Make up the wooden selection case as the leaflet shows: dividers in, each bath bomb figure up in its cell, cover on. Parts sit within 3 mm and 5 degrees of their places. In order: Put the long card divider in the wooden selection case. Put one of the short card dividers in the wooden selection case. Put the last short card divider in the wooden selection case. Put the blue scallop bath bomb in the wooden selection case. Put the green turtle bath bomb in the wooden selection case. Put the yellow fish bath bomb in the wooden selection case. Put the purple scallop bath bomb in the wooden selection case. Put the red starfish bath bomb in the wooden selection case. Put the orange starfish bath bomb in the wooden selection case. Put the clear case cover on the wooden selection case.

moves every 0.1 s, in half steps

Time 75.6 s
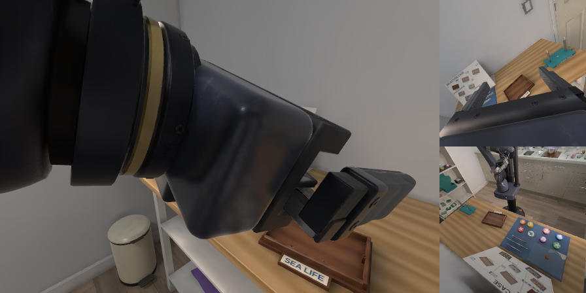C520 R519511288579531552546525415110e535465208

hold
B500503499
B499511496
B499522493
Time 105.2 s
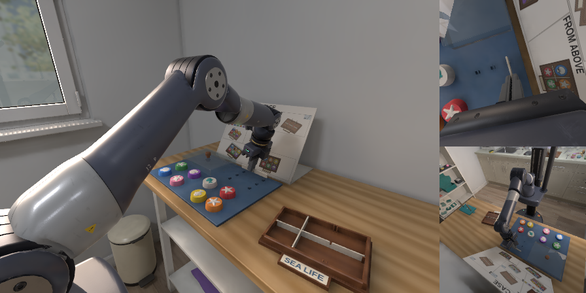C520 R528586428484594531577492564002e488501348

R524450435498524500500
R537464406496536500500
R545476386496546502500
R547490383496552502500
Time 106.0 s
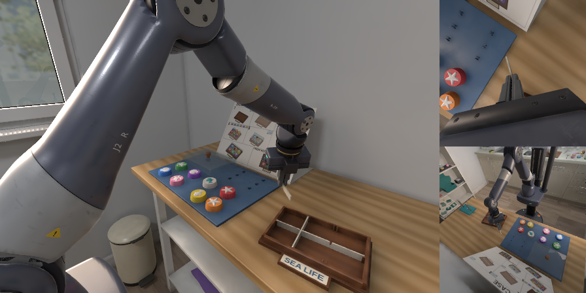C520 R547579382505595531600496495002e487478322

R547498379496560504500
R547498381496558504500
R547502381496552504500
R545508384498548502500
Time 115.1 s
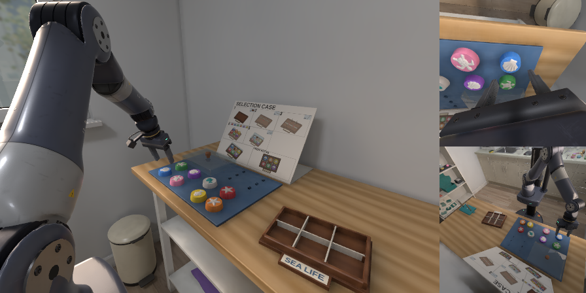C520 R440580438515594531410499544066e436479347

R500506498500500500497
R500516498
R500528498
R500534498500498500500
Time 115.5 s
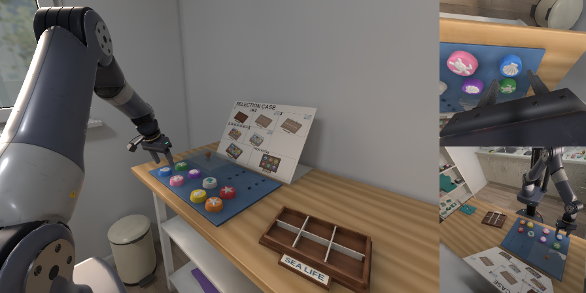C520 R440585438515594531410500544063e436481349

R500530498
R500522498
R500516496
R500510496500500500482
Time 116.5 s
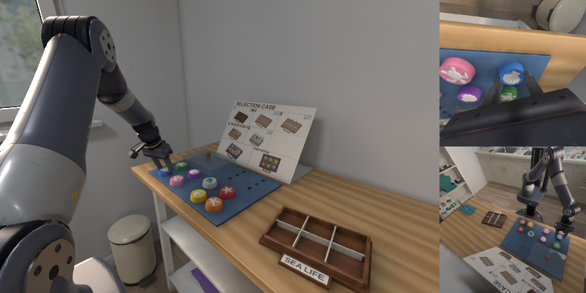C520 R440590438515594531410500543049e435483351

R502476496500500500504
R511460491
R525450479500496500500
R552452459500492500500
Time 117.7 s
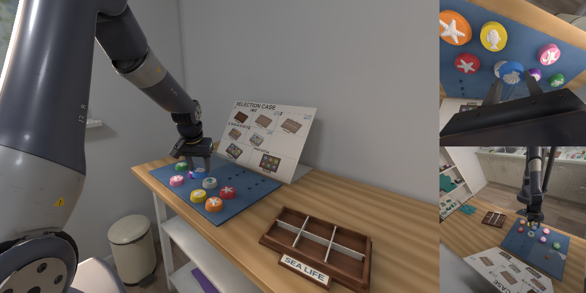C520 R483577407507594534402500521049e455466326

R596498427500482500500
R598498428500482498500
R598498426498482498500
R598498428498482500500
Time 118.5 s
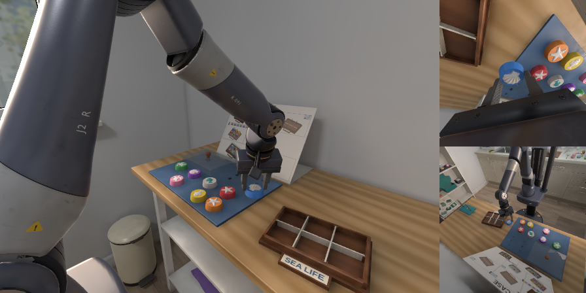C520 R526577375499594535400500495049e475467314

R594506431500488500500
R582514439498490498500
R565522452498492498500
R540524470
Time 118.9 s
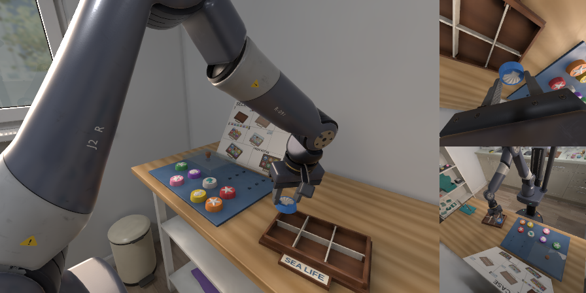C520 R544580362496594534401501487049e486472311

R519520485500498500500
R504510494
hold
hold
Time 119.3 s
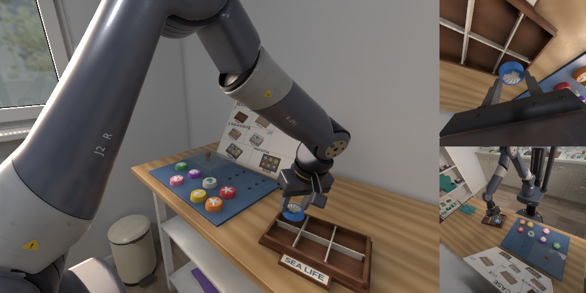C520 R546583360496594534401500487049e489474311

hold
hold
hold
R498500500
hold
hold
R498498500
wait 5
R498508498502500500500
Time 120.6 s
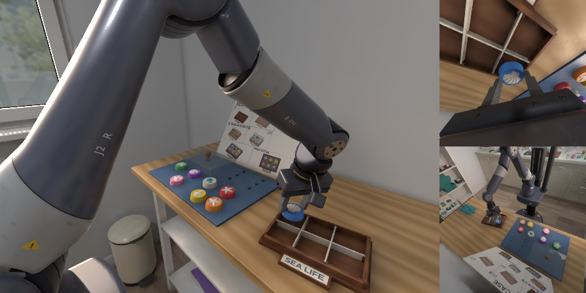C520 R546583361496594534401500487049e489474311

R498516498
R500522500502500500500
R500522500
R500518498
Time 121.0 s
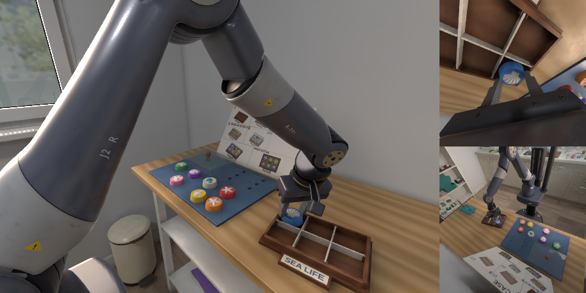C520 R546588361496594535401500487049e491476312

R498512498
hold
hold
R500500500500500500510
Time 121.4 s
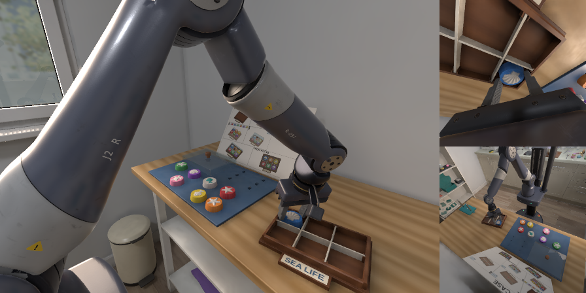C520 R546590361496594535401501487049e492477312

R500500500502500500504
R498498500
R498488498500500500500
R498474500500500500513
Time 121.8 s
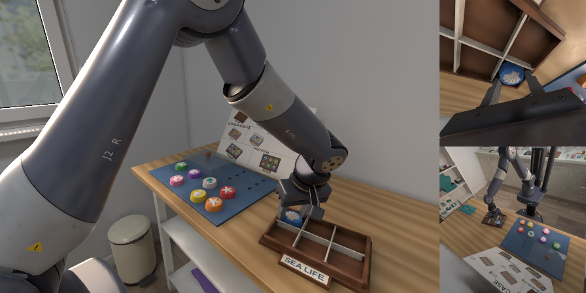C520 R546589361496593536401500486053e492477312

R489452509
R473438522
R447442547
R422458572
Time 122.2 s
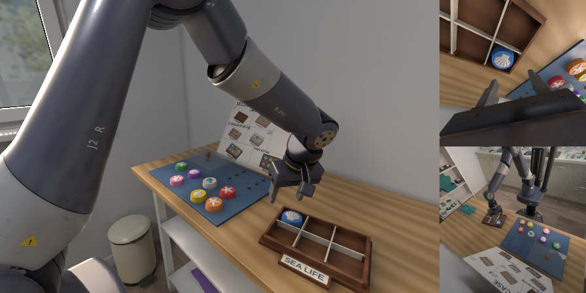C520 R540577367496593536401501487066e483471311

R411476585
R407488589500500500500
R405496589
R407498589
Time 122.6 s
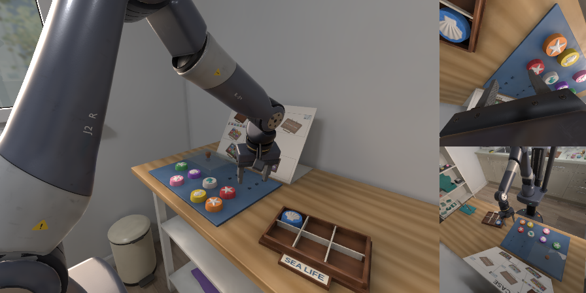C520 R520574386496593535401501487066e473468318

R409500587500502500500
R407500589
R409498587
R407498589
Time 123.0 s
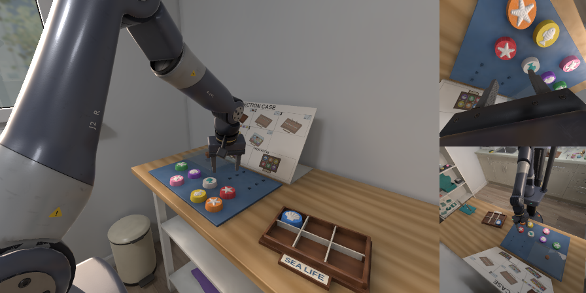C520 R500574406497594535401501488066e465469327

R407498589
R407498589
R407498589
R409500587502502502500
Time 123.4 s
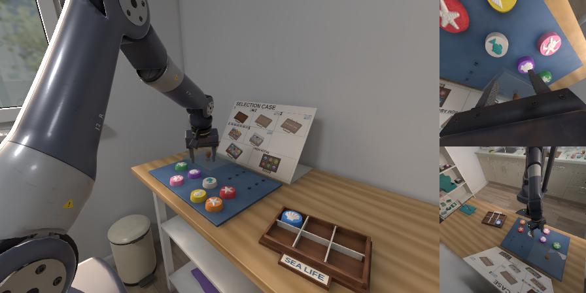C520 R479574426496594535401501488066e457473337

R409500587
R411504587
R419510577
R434516562
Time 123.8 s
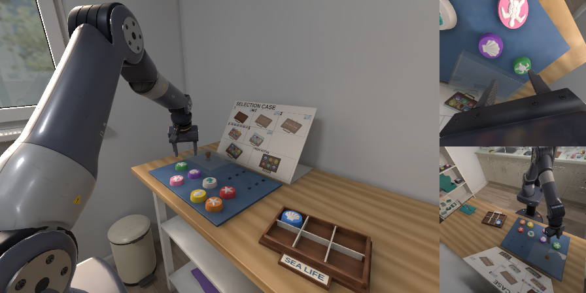C520 R460576445496593535401500489066e450482349

R460518538
R479518519
R494510506
hold
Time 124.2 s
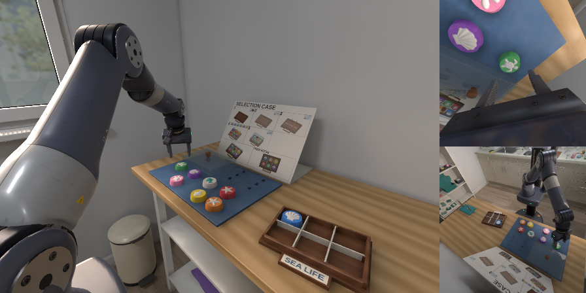C520 R454580451496593536401500488066e447486354

hold
hold
hold
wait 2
R502498496
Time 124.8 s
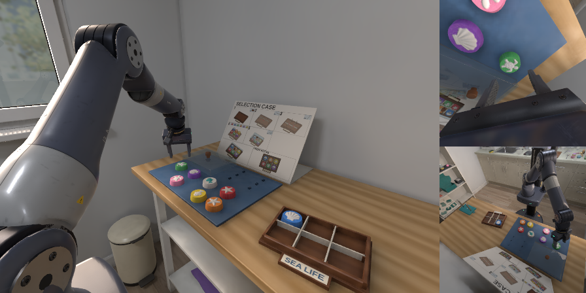C520 R454580451496593536401500488066e447486354

hold
hold
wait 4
R500506498500500500497
R500514498
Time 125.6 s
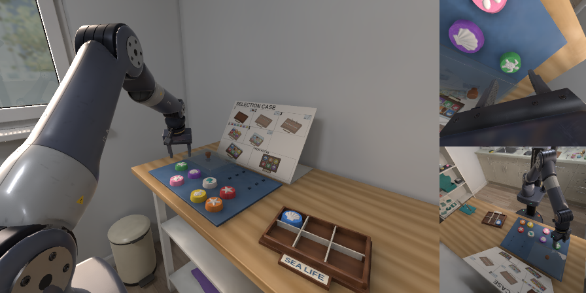C520 R454581451496593536401500488066e448486354

R500526496
R500532496
R500530498
R500522498
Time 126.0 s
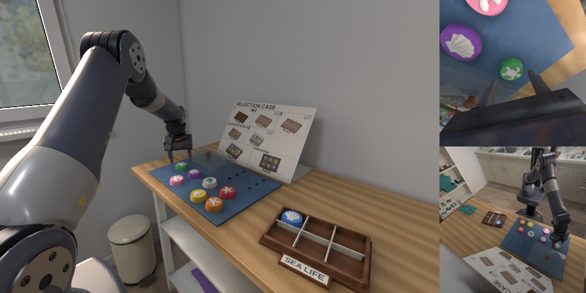C520 R454587450496593536401500488063e448489356

R500514498
R500510498500500498481
hold
hold
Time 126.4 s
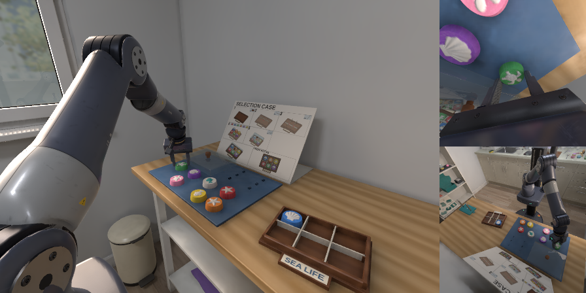C520 R454590450496593536401501488049e448490357

R500498496
hold
R500498498500500500494
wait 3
R500488498
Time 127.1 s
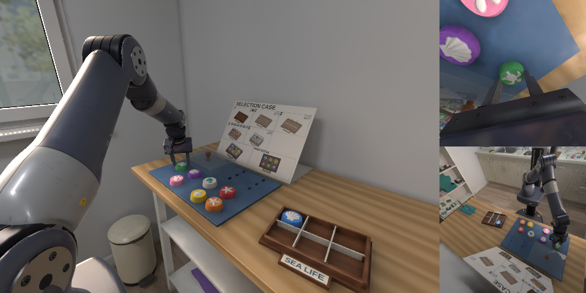C520 R454590450496593535401501488049e448490357

R502474494
R511456483502504500500
R526446465500510500500
R552450439500520502500
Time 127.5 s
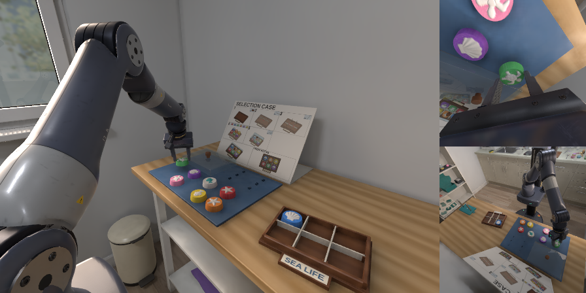C520 R457582447498593536400501492049e448484352

R573464414500528502500
R586480399500536500500
R588492397498538498500
R588498397498540500500
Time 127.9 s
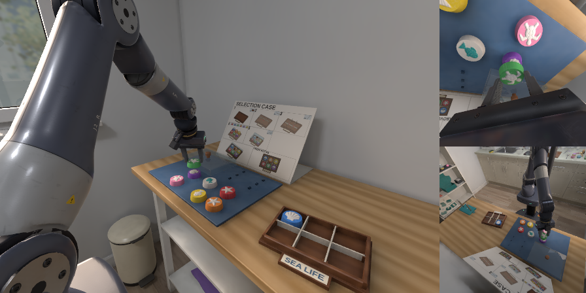C520 R474577427506593536401500516049e453473338

R590498395500544500500
R588498395500544498500
R588500395500546498500
R590500393500548500500
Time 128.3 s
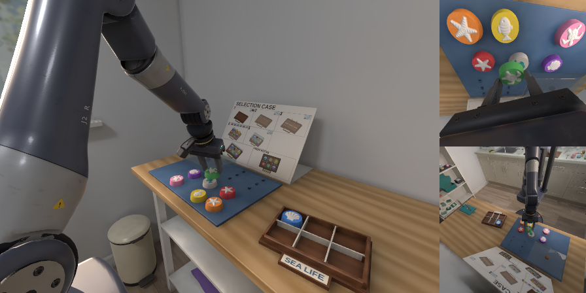C520 R494577404517593532412500548049e457467326

R588498395498546500500
R590498395498546500500
R588500395498548500500
R588500395500548498500
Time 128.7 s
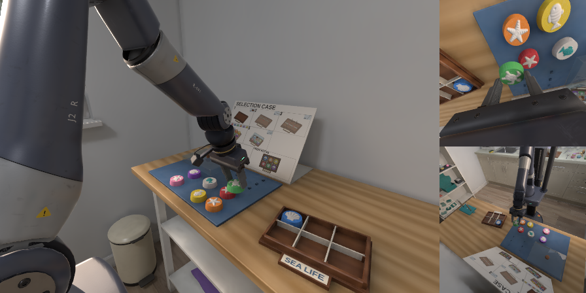C520 R513577382526593524434499575049e461464317

R588500395500544498500
R590498393498544500500
R588498395498542500500
R588502395500538498500
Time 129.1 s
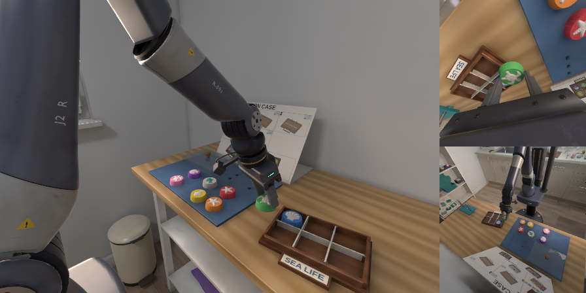C520 R532577359533593514462499592049e466463310

R586506397500536498500
R575512410498530500500
R562518425498524500500
R541524450500514500500
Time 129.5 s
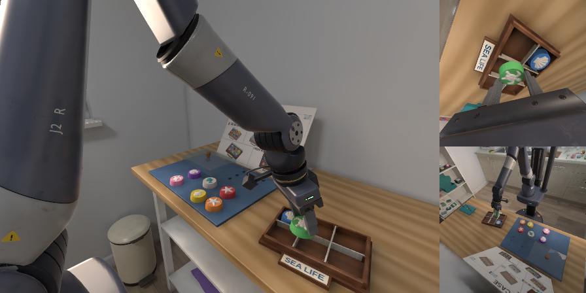C520 R548580339535594507483499599049e474465305

R521522477500506498500
R508514492
hold
hold
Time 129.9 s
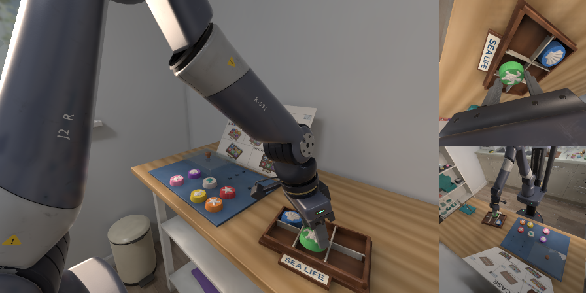C520 R551583336536593506486499599049e477466306

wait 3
R500500500
hold
hold
R500498500
hold
R498500500
R498508500
R498516498
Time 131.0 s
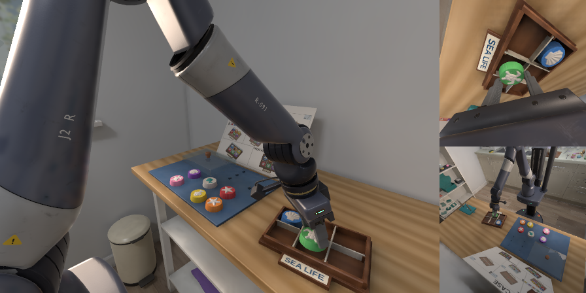C520 R551584337536593506486499599049e478467306

R500522498
R500522498
R500518500
R498512498
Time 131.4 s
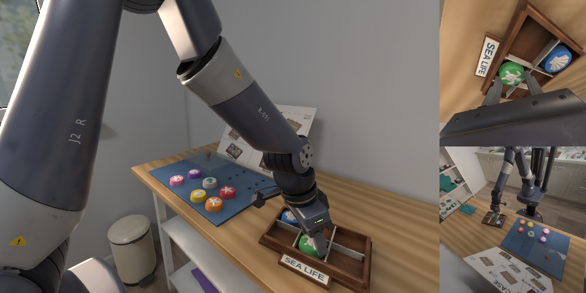C520 R551588337536593506486499599049e481468308

R498506498
hold
hold
R500500500500500500510
R500500500500500500505
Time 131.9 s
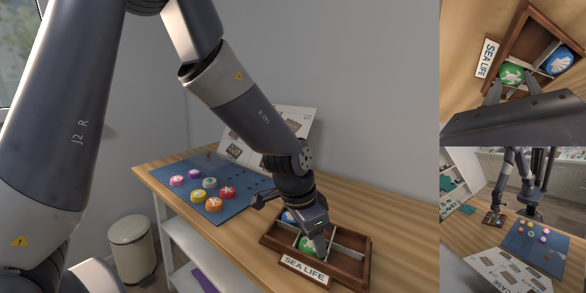C520 R551589336536593505486500599049e481469308

hold
hold
R498494498
R498486498
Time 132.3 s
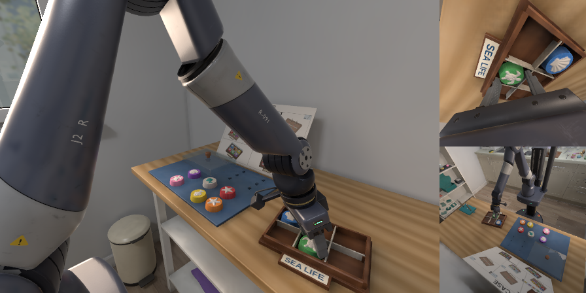C520 R551589336536593506486500599054e481469308

R496468502500500500512
R490450507
R469442522
R439448545
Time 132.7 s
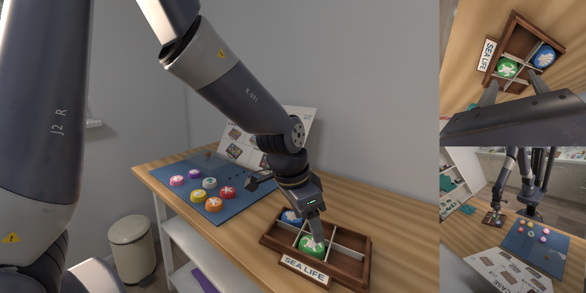C520 R546578340536593506486499599066e474465306

R418464561500500502500
R408480569
R406492571500502504500
R404498571
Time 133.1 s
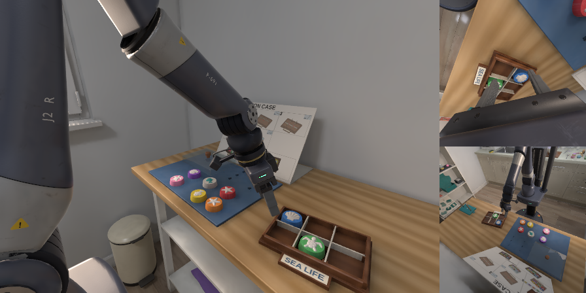C520 R526574356534594505487500599066e463461308

R406500573
R404500573500500504500
R406500573
R406500573
